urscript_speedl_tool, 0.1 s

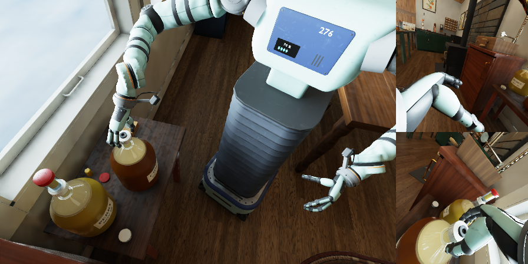R -205 566 369, -1 100 2, -50 1 -86, 54, tips 13 6 105, 18 72 106, 3 73 105. L 382 638 227, -83 53 19, 20 -3 98, 81, tips 13 10 103, 18 -89 104, 3 -89 105. Base. Camera 1485, 4 82 57, 100 -5 0

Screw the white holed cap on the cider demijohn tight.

speedl(in_tool([0.000, 0.000, 0.000, 0.00, 0.00, -1.92]), a=5) # right
rq_move(85) # right
set_thumb([0.000, 0.000, 0.000]) # right
set_index([0.000, 0.000, 0.000]) # right
set_middle([0.000, 0.000, 0.000]) # right
speedl(in_tool([0.000, 0.000, 0.000, 0.00, 0.00, 0.00]), a=5) # left
rq_move(0) # left
set_thumb([0.000, 0.000, 0.000]) # left
set_index([0.000, 0.000, 0.000]) # left
set_middle([0.000, 0.000, 0.000]) # left
set_base([0.000, 0.000, 0.00])
